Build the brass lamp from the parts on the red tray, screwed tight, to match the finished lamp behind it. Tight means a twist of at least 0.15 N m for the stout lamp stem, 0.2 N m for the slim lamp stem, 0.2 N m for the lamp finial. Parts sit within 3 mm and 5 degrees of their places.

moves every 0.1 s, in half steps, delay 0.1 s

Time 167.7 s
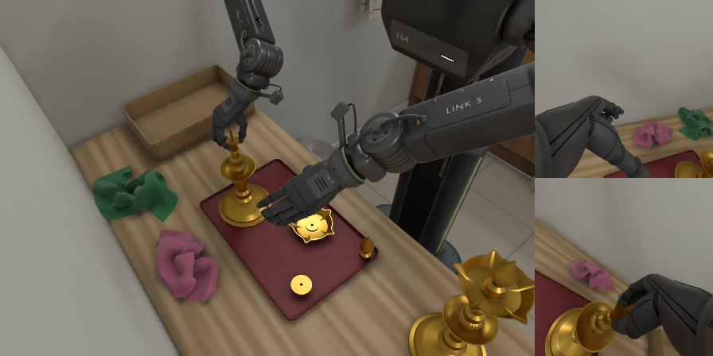C548 R466653414501600499404501472019t512524604i518555605m503556605r490551602l476553591e476581492 L495629357458577548575500566081t513510603i518411604m503411605r489410602l476412586e594557338

R499492501501538504500e503476456
hold
hold
Rt503511497i499493498
Rt503509498i499494499m500498499
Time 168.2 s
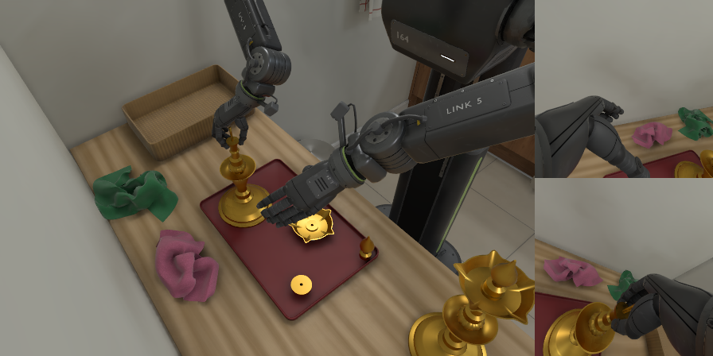C548 R466653414500600499401500488019t512523604i518555605m503555605r490551602l476553591e477579486 L495629357457577548575500566081t513510603i518411604m503411605r489410602l476412586e594557338

Rt501504499i500497499m500499499
R501494501501498501500t499500500i500500499m500501500e502490496
R501494501501468501500t499499500i500501500m500501500r500501500l500501500e501488521
R503494503500428500500t500499500i500502500m500502500r500503500l500503500
R504496504501394499500t500499500i500502500m500502500r500504500l500504500
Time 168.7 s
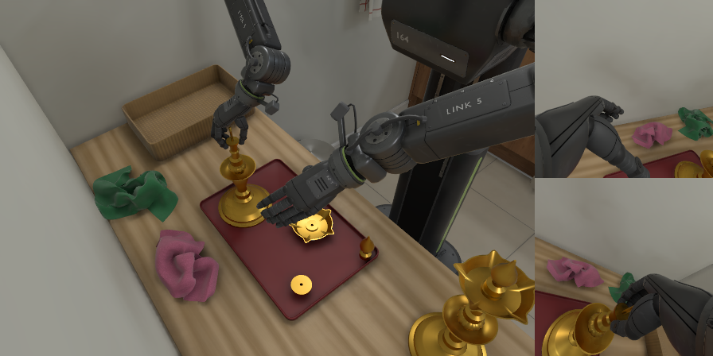C548 R466652414500600500404499473024t512520605i518557605m503557606r490552602l476554591e477577490 L495629356457577548575500566081t513510603i518411604m503411605r489410602l476412586e594557338

R503498506500378500500t500496500i500504500m500505500r500506500l500506500
R504500507500372500500t500494500i500506500m500506500r500510500l500510500e509512582
R503500506500370500500e508516564
R501498504499376501500t501498500i499503500m500502500r500506500
R499496501496386501500e502516520
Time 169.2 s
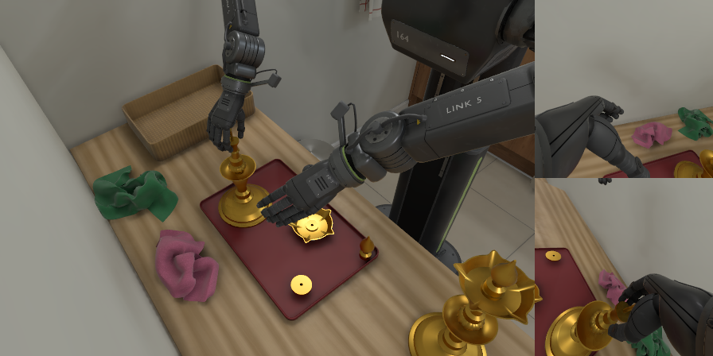C548 R467653415500600502462502408036t512515605i518563605m503564606r490563602l476565592e478579505 L495629357457577548575500566081t513510603i518411604m503411605r489410602l476412586e594557338

R497494500496392501500
R500496500497388500500
R501496501497382497500
R503496500496376496500
R504496499496372496500e488546420
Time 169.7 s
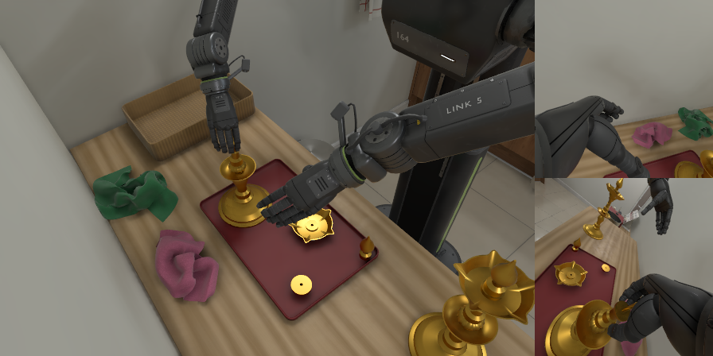C548 R465652415498600502542502409036t513515605i517564605m503564606r490564602l476565592e477588502 L495629357457577548575500566081t513510603i518411604m503411605r489410602l476412586e594557338

R504498499497370497500
R506498500499382496500e495516392
R506496500500420497500
hold
hold
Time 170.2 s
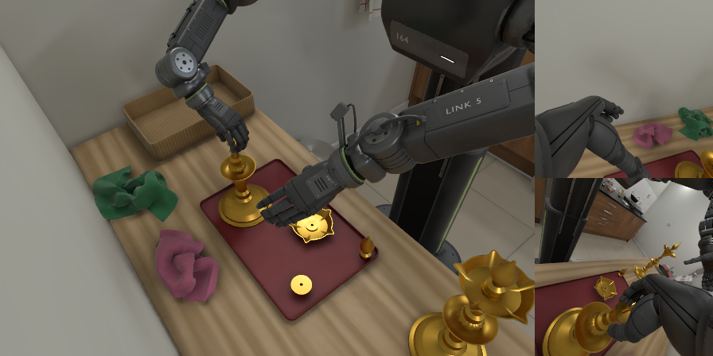C548 R466652415500600499591500458036t513515605i517564605m503564606r490564602l476565592e476591487 L495629356457577548575500566081t513510603i518411604m503411605r489410602l476412586e594557338

R506498503500496500500
hold
hold
hold
hold
hold
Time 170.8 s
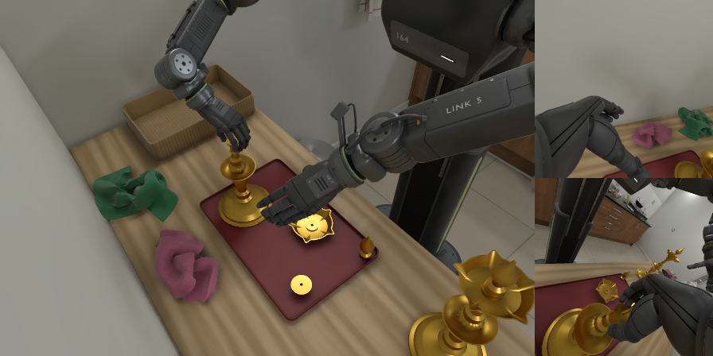C548 R466652415500600499592500460036t513515605i517564605m503564606r490564602l476565592e476591486 L495629356457577548575500566081t513510603i518411604m503411605r489410602l476412586e594557338

R503498500
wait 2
Rt500506500i500496500m501495500r500497500l501495500
Rt500507500i500495500m501494500r500495500l501494500
Rt500507500i500495500m500494500l500494500
R501498501500502500500t500501500i500495500m500494500r500496500l500495500
